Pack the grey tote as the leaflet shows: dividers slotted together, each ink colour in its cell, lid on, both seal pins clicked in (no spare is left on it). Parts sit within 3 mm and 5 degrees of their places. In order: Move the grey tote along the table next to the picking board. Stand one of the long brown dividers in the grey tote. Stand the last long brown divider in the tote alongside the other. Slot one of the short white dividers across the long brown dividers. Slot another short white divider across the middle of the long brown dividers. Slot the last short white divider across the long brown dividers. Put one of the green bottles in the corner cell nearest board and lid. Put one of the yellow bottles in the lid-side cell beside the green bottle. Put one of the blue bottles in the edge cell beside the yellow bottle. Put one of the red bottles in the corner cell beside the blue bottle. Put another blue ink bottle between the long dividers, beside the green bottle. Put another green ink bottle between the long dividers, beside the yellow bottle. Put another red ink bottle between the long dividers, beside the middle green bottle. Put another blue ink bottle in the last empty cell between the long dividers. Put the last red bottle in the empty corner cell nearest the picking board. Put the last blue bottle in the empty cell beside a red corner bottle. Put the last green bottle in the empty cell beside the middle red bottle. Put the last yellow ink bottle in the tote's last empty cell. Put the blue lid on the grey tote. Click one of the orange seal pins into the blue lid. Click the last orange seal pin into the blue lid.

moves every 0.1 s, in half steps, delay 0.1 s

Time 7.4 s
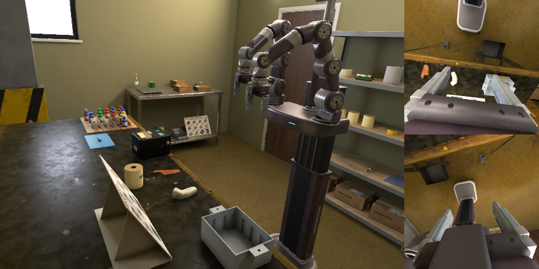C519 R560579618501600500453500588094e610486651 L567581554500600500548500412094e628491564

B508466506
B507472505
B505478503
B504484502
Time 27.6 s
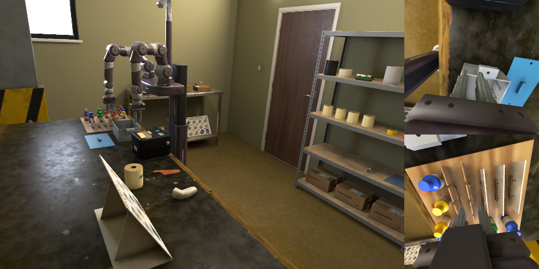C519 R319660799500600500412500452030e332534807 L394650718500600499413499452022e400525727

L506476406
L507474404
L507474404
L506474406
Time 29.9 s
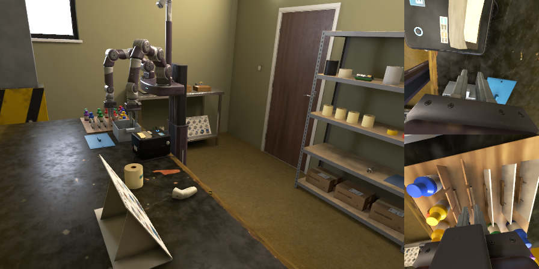C519 R320671799500600500412500452015e329542805 L395641682500600499412500452022e408520708

R501540503e501542503 Le500500500
R503518504
R503504504
hold
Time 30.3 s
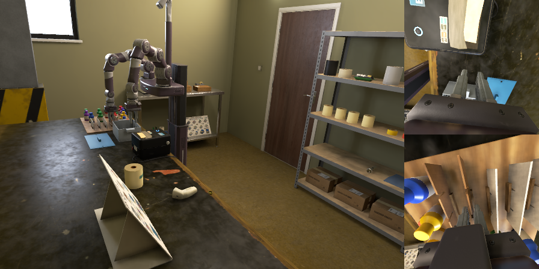C519 R321678800500600500412500452015e329551805 L395641682500600499412499452022e408520708

R500500500500500500485
hold
hold
hold
R501496503
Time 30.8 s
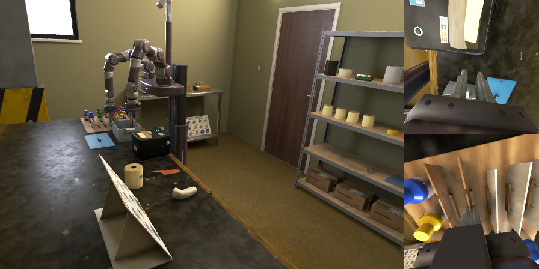C519 R321679799500600500413500452002e329551805 L395641682500600499412500452022e408520708

R501476503
R501450503
R501424503
R503408504
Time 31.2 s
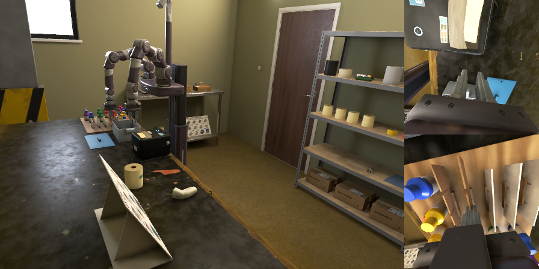C519 R320672799500600500412500452002e330547805 L395641682500600499412500452022e408520708

R505398498
R512402488
R531430462499498497500
R549464433497500496500
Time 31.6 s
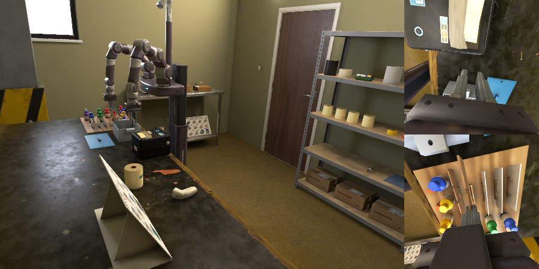C519 R322652797499600500412499452002e336528808 L395641682500600499413500452022e408520708

R560488415495500496500
R562498410495500496500
R562502410495500496500
R561502412495500496500
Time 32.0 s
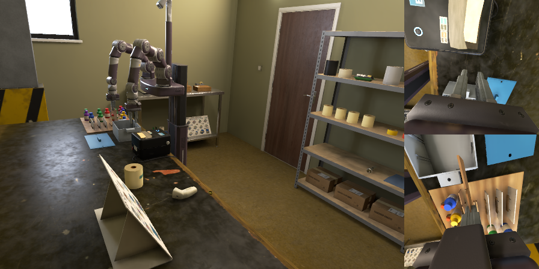C519 R334650780501600498413500452002e346525799 L395641682500600499412500452022e408520708

R563502412495500497500
R563502412495500497500
R564500411495500497500
R563500412495500496500
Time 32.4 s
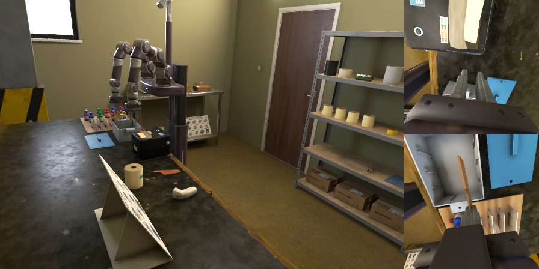C519 R346651761502600496412500452002e357528789 L395641682500600499412500452022e408520708

R559502417495500496500
R552502427495500497500
R538498447495500497500
R523494469
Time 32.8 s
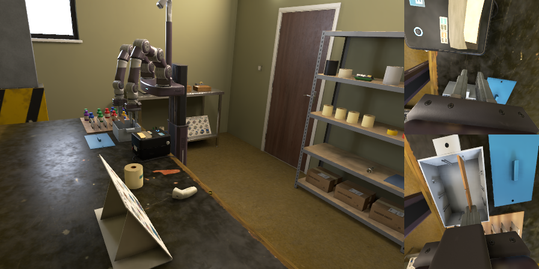C519 R357651745504600494412500452002e366532782 L395641682500600499412500452022e408520708

R513496486
R507500494
R503502499
R502502501
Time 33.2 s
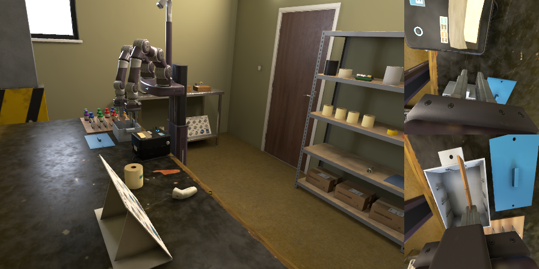C519 R359651742505600493412500452002e368533780 L395641682500600499412500452022e408520708

hold
hold
hold
R504500506500502500500
R507504508
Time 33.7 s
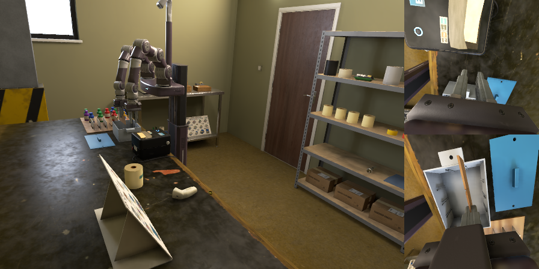C519 R359651741505600493412500452002e368533780 L395641682500600499412500452022e408520708

R507510508499502502500
R505514504
R501516503
R500514504
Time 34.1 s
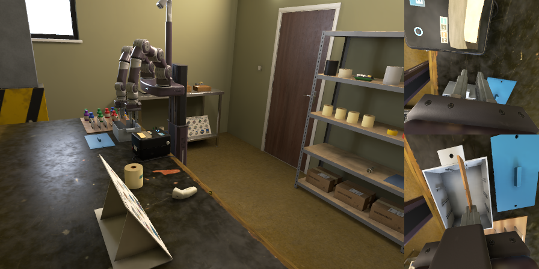C519 R360654742504600493412500453002e369535779 L395641682500600499412500452022e408520708

R497512507498500499500
R496510509
R499510506504500502500
R503510504507500503500
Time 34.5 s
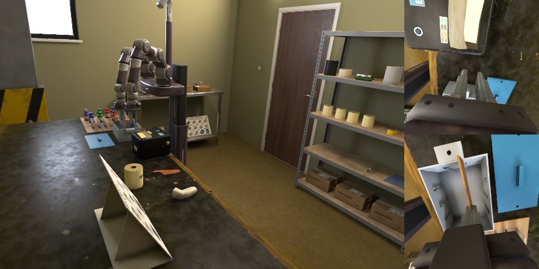C519 R360657743504600492412500453002e368537779 L395641682500600499412500452022e408520708

R504514502509500504500
R502516501508500506500
R502520501506500505500
R502524501
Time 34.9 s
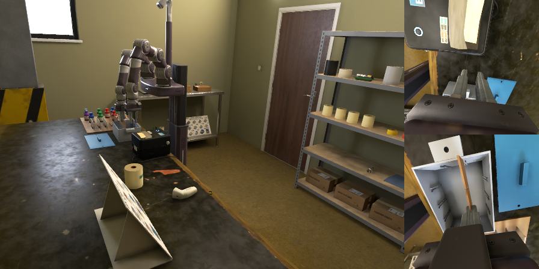C519 R360660743501600499412500453002e369540776 L395641682500600499413500452022e408520708

R500526500
R502530501
R501536503
R501542503
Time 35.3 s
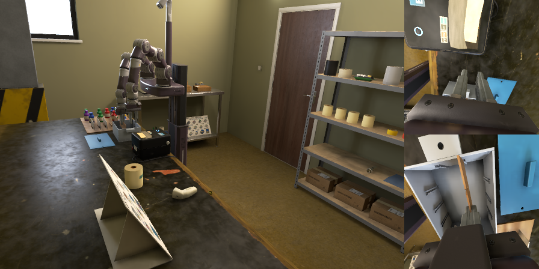C519 R360667742500600500412500453002e369546775 L395641682500600499412500452022e408520708

R501544503
R501544503
R501536503
R501526503
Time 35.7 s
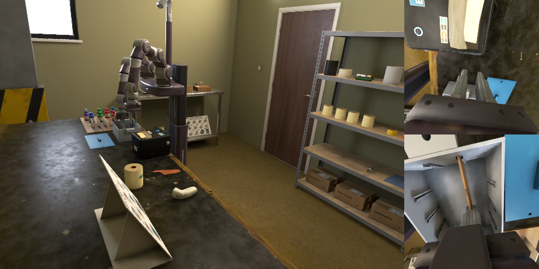C519 R360676742500600500412500453002e369555773 L395641682500600499412500452022e408520708

R499518502
R501512503
R501504503
R501502503
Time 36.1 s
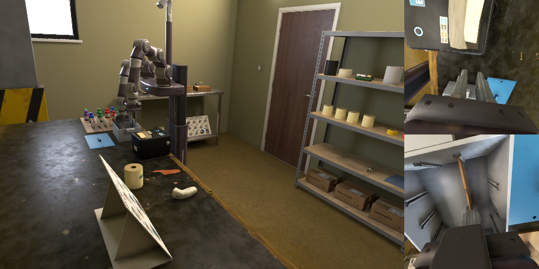C519 R360680742500600500412500453002e369559772 L395641682500600499412500452022e408520708

hold
hold
R501502503498500499514
hold
hold
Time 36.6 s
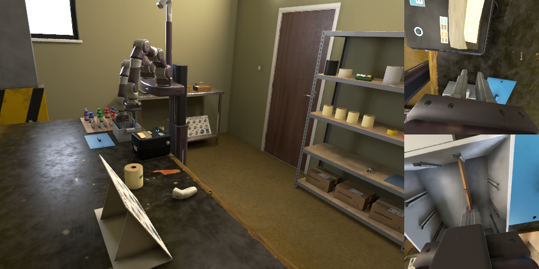C519 R360680742500600500412500453016e369559772 L395641682500600499412500452022e408520708

hold
R501480503
R501454503
R501432503
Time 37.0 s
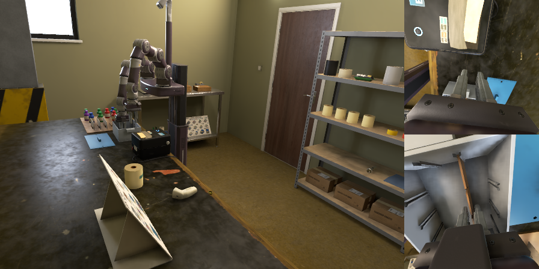C519 R360679742500600500412500453016e369558773 L395641682500600499412500452022e408520708

R501422503
R492428521
R481442551
R468464578
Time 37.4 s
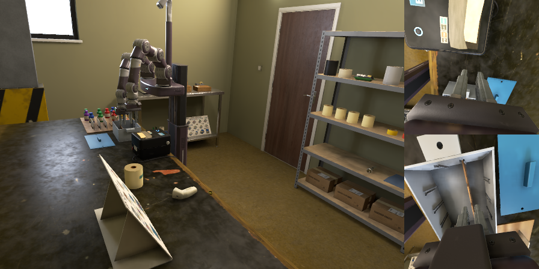C519 R360665743500600499412500453016e369545775 L395641682500600499412500452022e408520708

R460482596
R455494605502500501514e451472530 Le503502499
R454500607502498501500
R454500607
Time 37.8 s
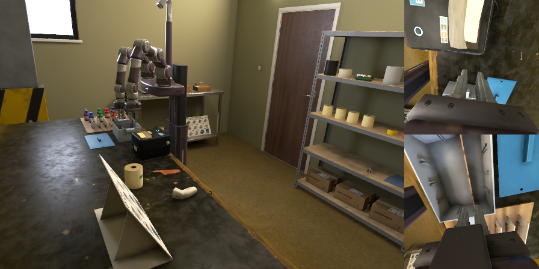C519 R352660761500600499412500453022e361535782 L395641682500600499412500452022e408520708

R454500607
R454498607
R454500607
R460500594
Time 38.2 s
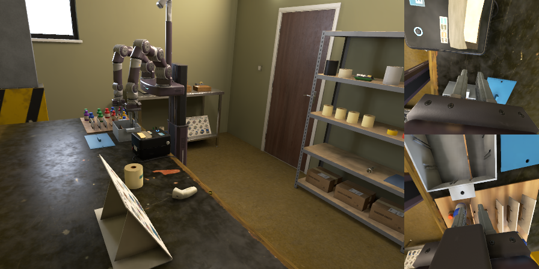C519 R342660782500600500412500452030e349533792 L395641682500600499412500452022e408520708

R471498571
R482496543
R492498518
R497500505
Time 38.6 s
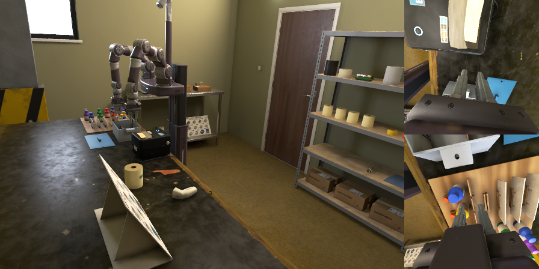C519 R336660797501600499412500452030e340532801 L395641682500600499412500452022e408520708

Re491502487
hold
hold
Re494500493 Le502500501
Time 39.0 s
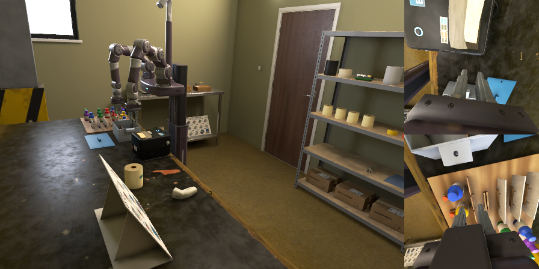C519 R336660797500600500412500452030e339532801 L395641682500600499412500452022e408520708

hold
hold
hold
R501528503500498500485
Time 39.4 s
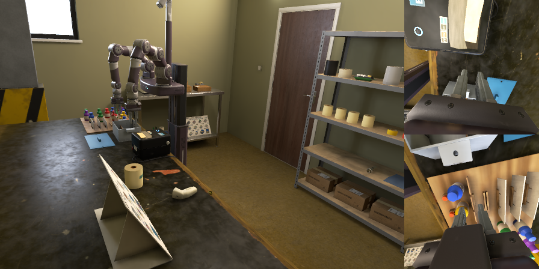C519 R336660797500600500412500452030e338532800 L395641682500600499412500452022e408520708

R501558503
R501574503500498500500
R499570502
R501556503
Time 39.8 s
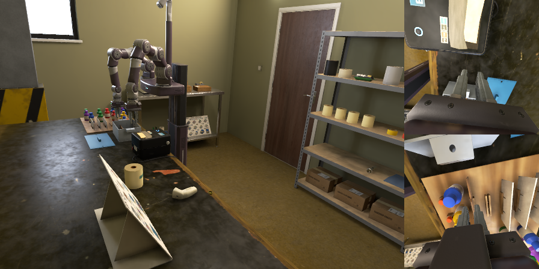C519 R336670797501600500413501451015e336542797 L395641682500600499412500452022e408520708

R501538503
R501518503
hold
hold
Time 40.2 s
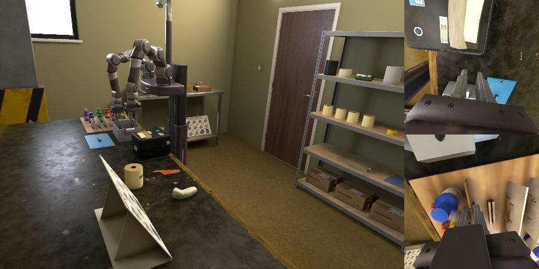C519 R336679798501600500413501451015e334551796 L395641682500600499412500452022e408520708

R501498503499500502485
hold
hold
hold
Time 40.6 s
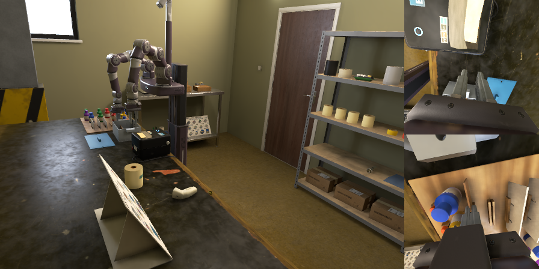C519 R336679798500600500413500451002e335551796 L395641682500600499412500452022e408520708

R501496503
R501476503
R501452503
R501424503
R504408502
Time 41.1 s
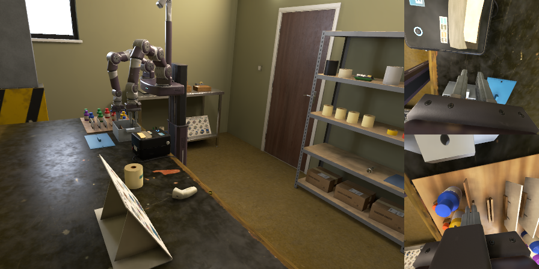C519 R336674797499600499413499451002e335546797 L395641682500600499412500452022e408520708

R508400497
R515406487
R532434460
R552466432
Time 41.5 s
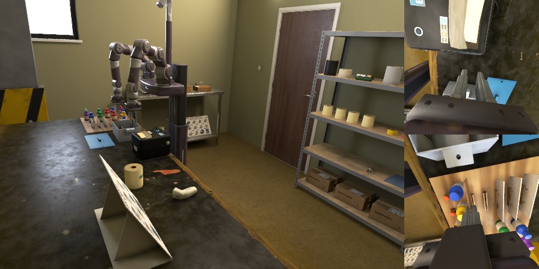C519 R337654796499600499413499451002e342527800 L395641682500600499412500452022e408520708

R561488416498500499500
R560496413497500501500
R561498412497500501500
R562498410496500500500
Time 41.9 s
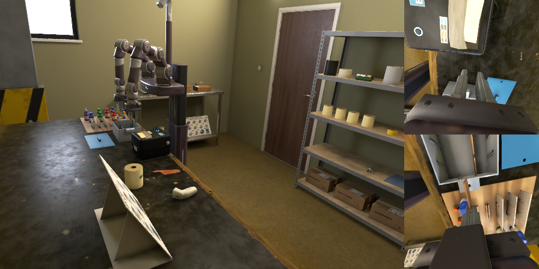C519 R348651781499600499413499451002e355524791 L395641682500600499412500452022e408520708

R566498411495502497500
R567500412493502492500
R568500411493500490500
R566498411494500493500
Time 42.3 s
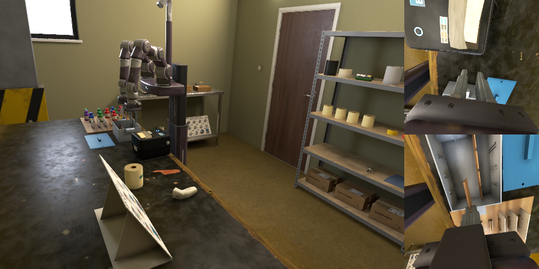C519 R361651762500600496412499452002e367526783 L395641682500600499412500452022e408520708

R560498418495500496500
R555498429495500497500
R541496451
R525496470
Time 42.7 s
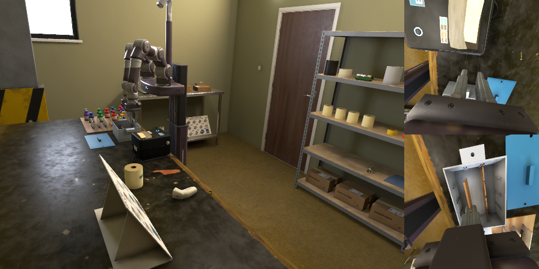C519 R373651745503600494412500452002e377530778 L395641682500600499412500452022e408520708

R512496484
R507500494498500499500
hold
R502502501
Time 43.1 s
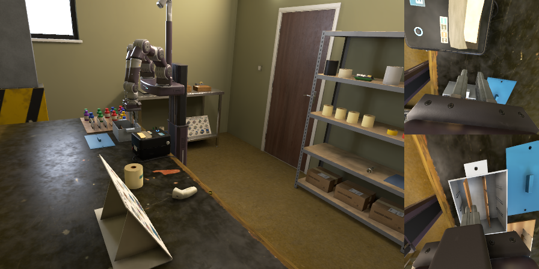C519 R376651741504600492412500452002e379531777 L395641682500600499412500452022e408520708

hold
hold
hold
hold
R499506506
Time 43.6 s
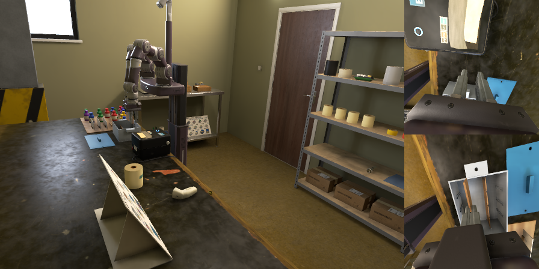C519 R377651740504600492412500452002e379531776 L395641682500600499413500452022e408520708

R497512505501502498500
R498516504
R498514504
R498512508
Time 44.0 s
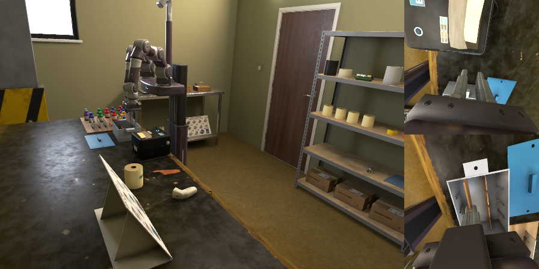C519 R376654741505600493412501453002e378533776 L395641682500600499412500452022e408520708

R498508510
R499510506504500502500
R501514503507500503500
R502520501508500506500
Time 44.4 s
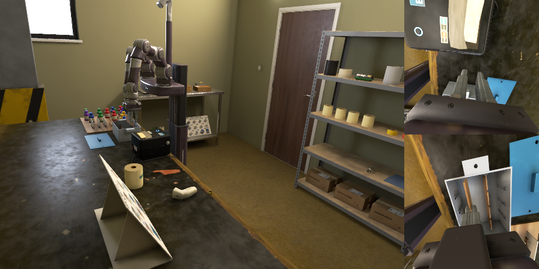C519 R376657741504600494412501453002e378535775 L395641682500600499413500452022e408520708

R502520501508500506500
R502522501
R502524501503500504500
R501528503
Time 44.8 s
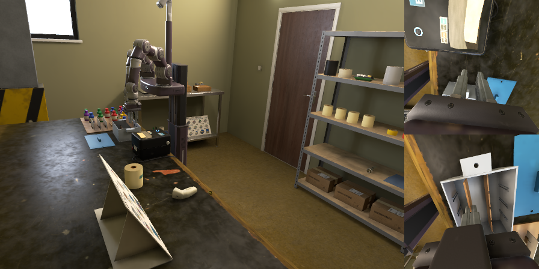C519 R376662741501600500412501453002e380540773 L395641682500600499412500452022e408520708

R502530501500500500500
R501538503
R502542501
R501544503
